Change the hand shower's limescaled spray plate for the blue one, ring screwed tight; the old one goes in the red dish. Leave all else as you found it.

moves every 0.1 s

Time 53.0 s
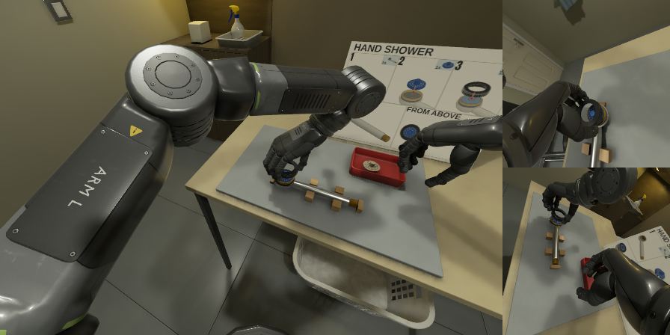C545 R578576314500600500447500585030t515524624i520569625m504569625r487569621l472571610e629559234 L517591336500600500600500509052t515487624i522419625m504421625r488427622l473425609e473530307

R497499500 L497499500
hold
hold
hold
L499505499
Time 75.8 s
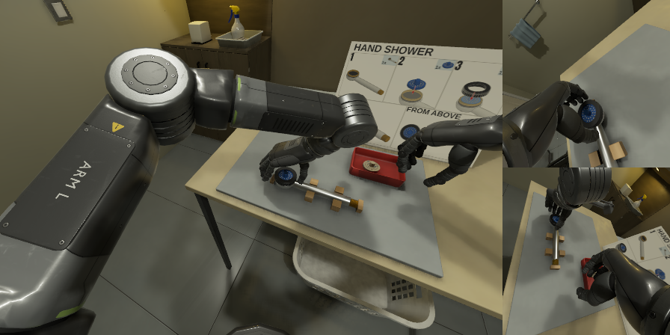C545 R577576314500600500447500585030t515524624i520569625m504569625r487569621l472571610e629559235 L516598336500600500591500459068t513495624i521412626m504412626r488411622l473410609e465531311

L499501499499454501500t502499500e522524499
L499500499499467501500e516508495
L499499498500482500500
hold
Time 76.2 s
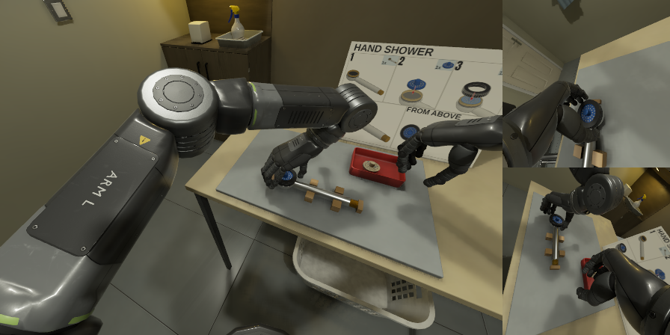C545 R577576314500600500447500585030t515524624i520569625m504569625r487569621l472571610e629559234 L516599336499600500600501508067t515494624i521412626m504412626r488411622l473410609e471537310

L498499499
hold
Lt500497500i500502500m500503500r500502500l500502500
Lt500491500i500508500m500508500r500508500l500507500
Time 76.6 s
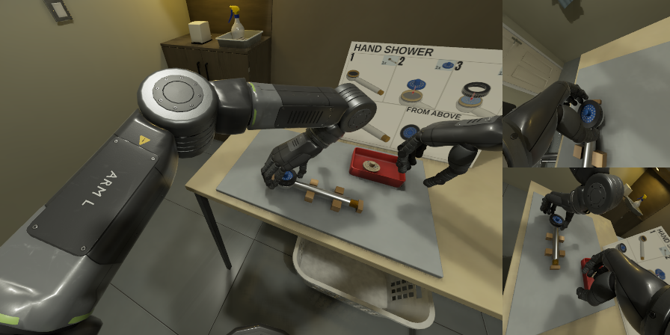C545 R577576314500600500447500585030t515524624i520569625m504569625r487569621l472571610e629559234 L516599336500600500600500509067t515494624i521412626m504413626r488411622l473411609e471537310

Lt500489500i500511500m500511500r500511500l500510500
Lt500497500i500501500m500500499r500506500l499503499
L498499500500503500500t501487499i500503500m500500499
L498499500500512500500t502473496i500510499m500503499e497501502
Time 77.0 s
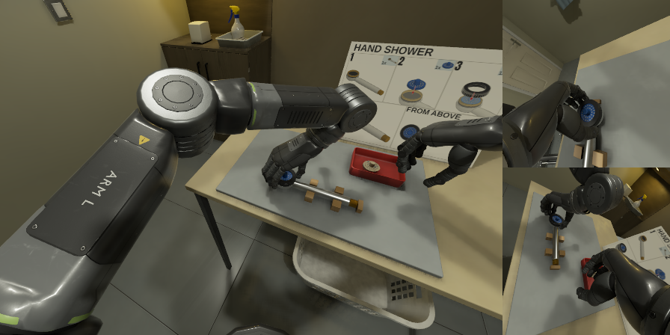C545 R577576314500600500447500585030t515524624i520569625m504569625r487569621l472571610e629559234 L516599336500600500600500506055t516487624i521417626m504418625r488420622l472418609e471537310

L498499500500523500500t502465492i500516498m500507499l500499500e491502504
L498499499500538500500t502468493m500508499e484491503
L498499500500549500500t502465491i499521497m500513498r500504500l500505500
L497499500500555500500i499522496m501514497r500505500l500506500
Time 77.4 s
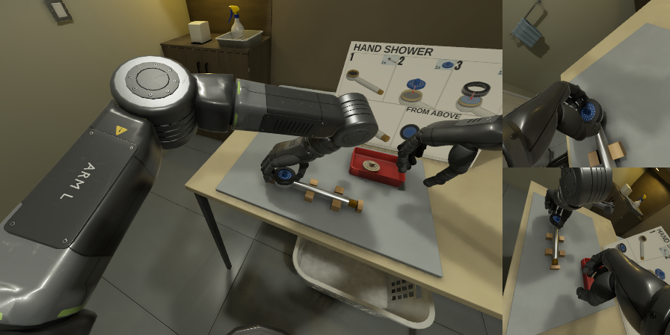C545 R577576314500600500447500585030t515524624i520569625m504569625r487569621l472571610e629559235 L516598336500600500588500452051t522485624i520417626m503419625r488422622l472420609e465533311

L498500499500554500500t494465490r500505500e466484503
L498500499501542500500t493467491
L498500499501530501500t494469492i500519497m501511498
L498499499500522501500t497471493i500517497
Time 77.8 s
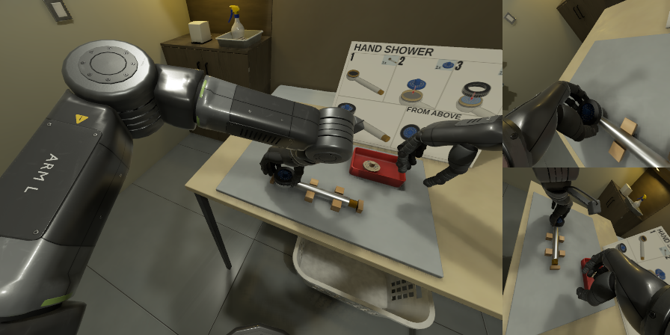C545 R577576314500600500447500585030t515524624i520569625m504569625r487569621l472571610e629559234 L516599336500600500553500415052t516486624i521418625m504419625r488425622l472423609e454529312

L498499499500519501500t498473494i499515498m500510498
L498499499500518500500t499476495i499514498
L498499499500521500500t499477496m500509499e483496500
L498499499500534499500t499478496i499513499
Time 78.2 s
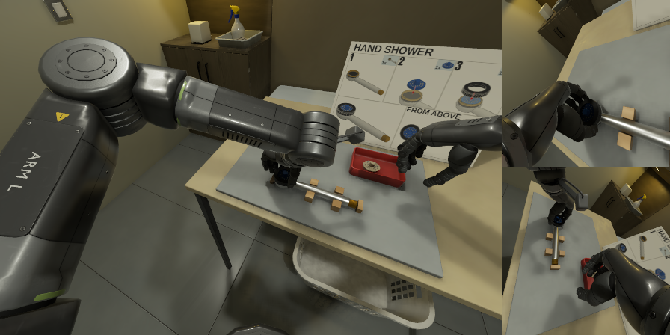C545 R577576314500600500447500585030t515524624i520569625m504569625r487569621l472571610e629559234 L516599336499600500523500403053t515486624i522418625m504418625r488425622l472423609e447528313

L498499499500548499500
L498499499500555500500t500478496e449508500
L498499499500556500500t500476495i499515498m501510498e452508497
L498499499500553499500t501474495i499516498m501511498
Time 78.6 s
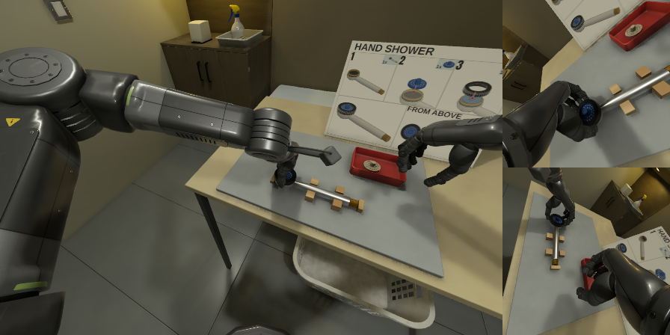C546 R578576314500600500447500585030t515524624i520569625m504569625r487569621l472571610e629559234 L516598336499600500450499413052t514486624i521418625m504418626r488425622l472423609e429530312

L498499499500549499500t501473494i499517498
L498498499500544499500t501472494m501512498
L499498499500541499500e485512499
L499498500500539499500
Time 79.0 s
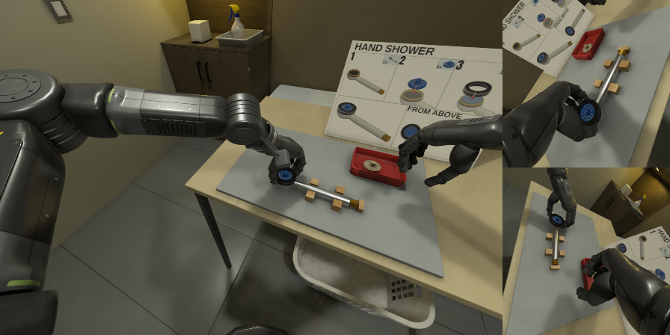C546 R578576314500600500447500585030t515524624i520569625m504569625r487569621l472571610e629559234 L516599336499600500409499457052t514486624i521418626m504418626r488425622l472423609e419535311

L499498500500538499500e498520504
L499499500499539499500
L500498500500540499500t502473495i499516498
L500499499500545499500e521526509
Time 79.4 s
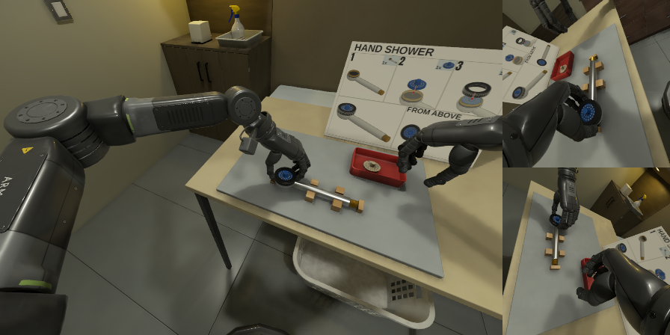C545 R578576314500600500447500585030t515524624i520569625m504569625r487569621l472571610e629559234 L516599336500600500401500512053t516486625i520418626m504419626r488425622l472423609e420545313

L499499498500551500500
L499500497500548500500t496474494i502516498m500510497
L499500498500538500500
L500499498501528500500e529502504
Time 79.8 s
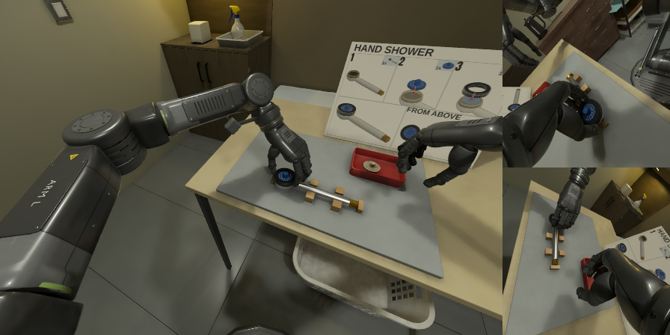C545 R578576314500600500447500585030t515524624i520569625m504569625r487569621l472571610e629559234 L516599336501600499424501566052t518486625i521418626m503420625r488425622l472423609e432553317

L499499498501522501500i499516498
L499499498501516501500t496472494
L499499498500511501500m502509499
L499499498500507501500t495472494
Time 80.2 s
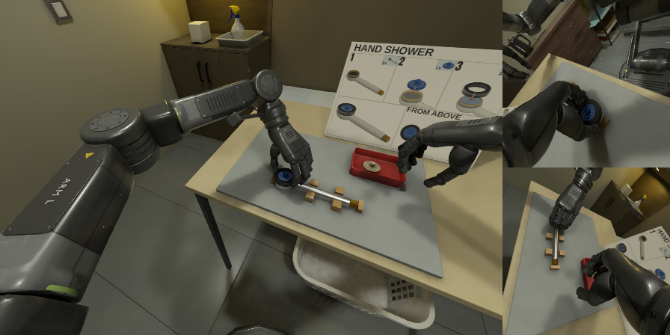C545 R578576314500600500447500585030t515524624i520569625m504569625r487569621l472571610e629559234 L516599336500600499439501579052t518486625i520418625m503420625r488425622l472423609e439553317

L499499498500507501500
L499499499501507501500
L499499498501507501500t494473494
L498499498501506501500
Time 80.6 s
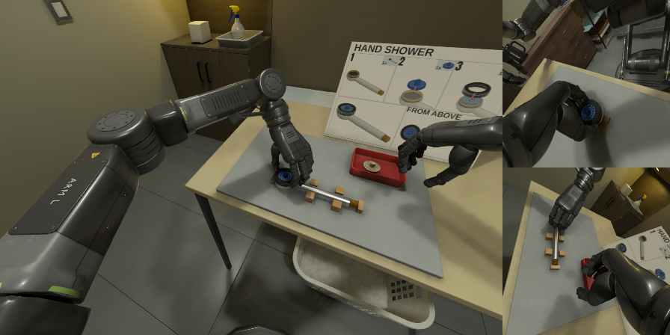C545 R578576314500600500447500585030t515524624i520569625m504569625r487569621l472571610e629559234 L516599336500600500445501584052t517486625i520419625m503420625r488425622l472423609e441553317

L498500498500506501500
L499499499500507501500
L499499499501507501500t493473494
L499499499501507500500
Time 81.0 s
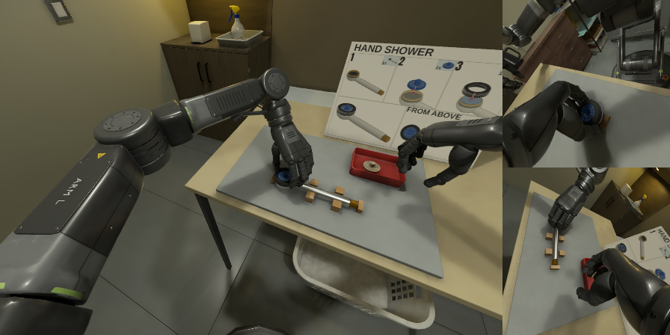C545 R578576314500600500447500585030t515524624i520569625m504569625r487569621l472571610e629559234 L516599336500600500451500587052t517486625i520418625m503419625r488425622l472423609e444553317

L498499498501507500500
L499499499500500500500
hold
Lt492474494i501515498m502510498
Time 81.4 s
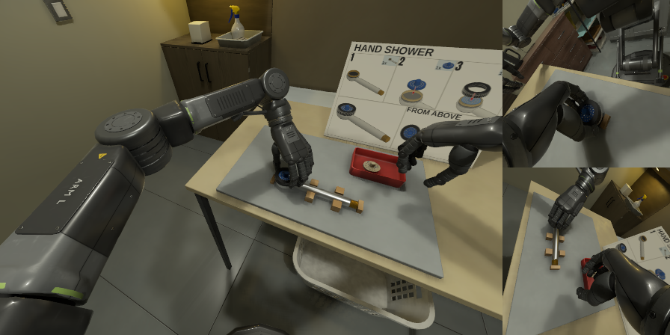C545 R578576314500600500447500585030t515524624i520569625m504569625r487569621l472571610e629559234 L516599336500600499451501587052t516486624i520419625m503419625r488425622l472423609e444554317

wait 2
Lt496477495i501513498m501509498
Lt497489499i500506500m501504500
L498499499500500500500t499500500i500499500m500499500
Lt500501500r500499500l500499500
L498499499t499501500i500498500m500498500r500498500l500498500
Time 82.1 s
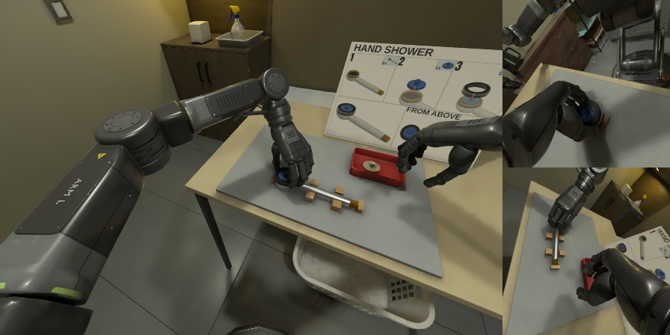C545 R578576314500600500447500585030t515524624i520569625m504569625r487569621l472571610e629559234 L516599336500600499451501587056t516488625i520417625m504417625r488425622l472422609e444554317

L499497499t500502500i500498500m500498500r500496500l500497500
L499489499t500503500i500496500m500496500r500495500l500495500
L498479499t499510500i500491500m500491500r500486500l500487499
L493469500t499514500i500487500m500487500r500483500l500484497
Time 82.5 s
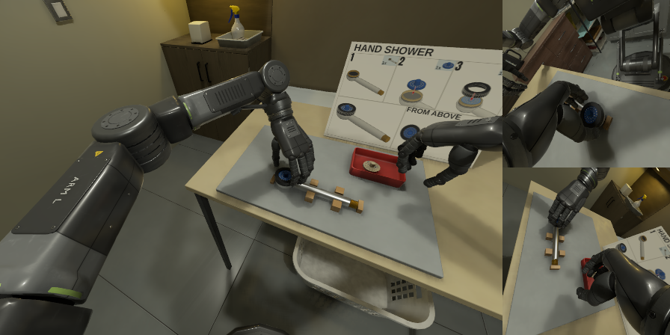C545 R578576314500600500447500585030t515524624i520569625m504569625r487569621l472571610e629559234 L516594336500600499451501587069t515495625i521410626m504411626r488414622l472411609e444552317

L485464500r500484499l500487496e492481499
L472466501i500496500m500495500r500492499
L459471501500501500500t500501500
L453476503l501501501
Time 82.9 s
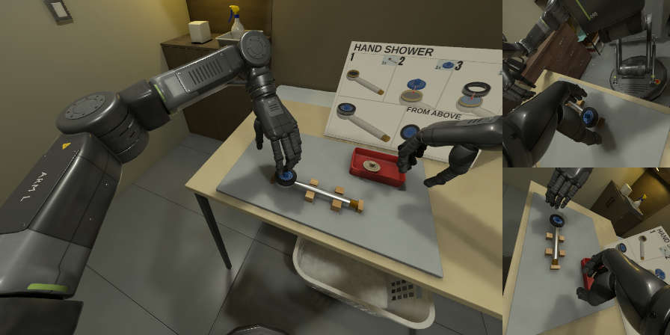C545 R578576314500600500447500585030t515524624i520569625m504569625r487569621l472571610e629559234 L504581337500600500452501588085t515504625i521403626m504403626r487403621l472402606e436545317

L454478503e469491495
L460482502500500500500l501501501e472491494
L469486500l500499500
L482492500
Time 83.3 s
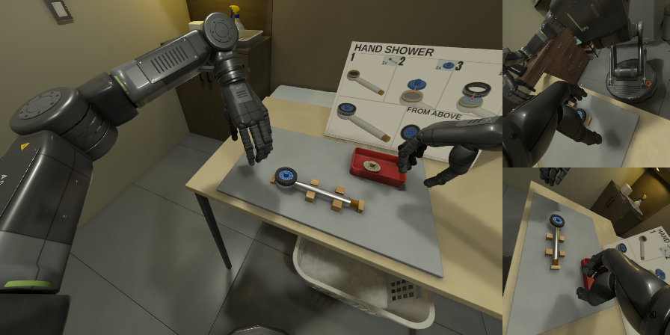C545 R578576314500600500447500585030t515524624i520569625m504569625r487569621l472571610e629559234 L489574338501600500452501588085t515503625i521403626m504403626r487403621l473403606e424542314

hold
hold
hold
hold
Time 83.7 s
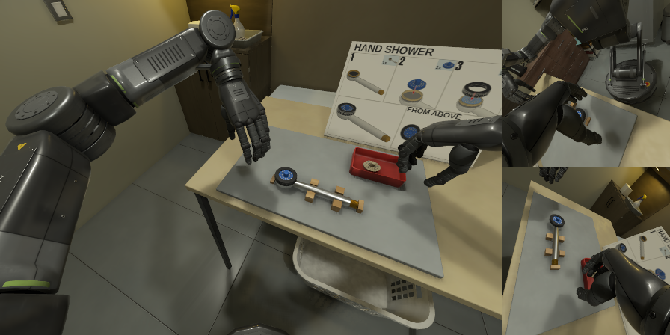C545 R578576314500600500447500585030t515524624i520569625m504569625r487569621l472571610e629559234 L489574338500600500452501588085t515503625i521403626m504403626r487403621l472402606e423542314

hold
hold
hold
hold
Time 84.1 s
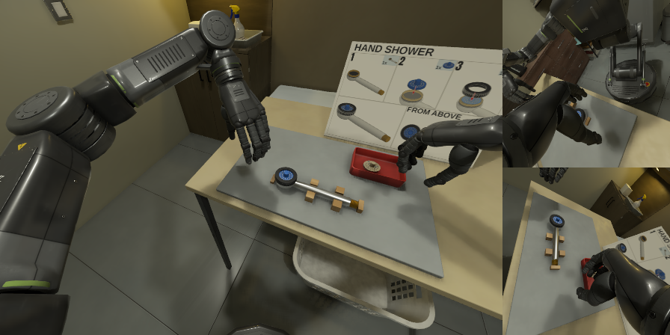C545 R578576314500600500447500585030t515524624i520569625m504569625r487569621l472571610e629559234 L489574338500600500452501588085t515503625i521403626m504403626r487403621l472402606e423542314

hold
hold
hold
hold
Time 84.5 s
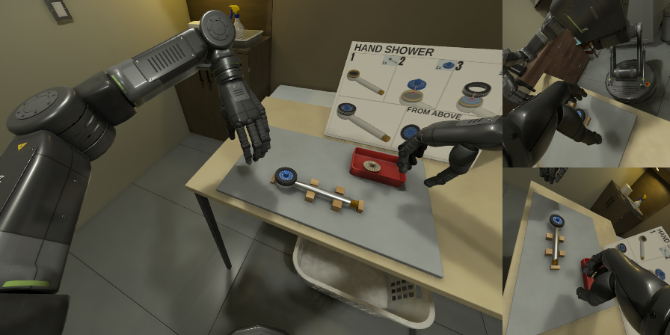C545 R578576314500600500447500585030t515524624i520569625m504569625r487569621l472571610e629559234 L489574338500600500452501588085t515503625i521403626m504403626r487403621l472402606e423542314

done
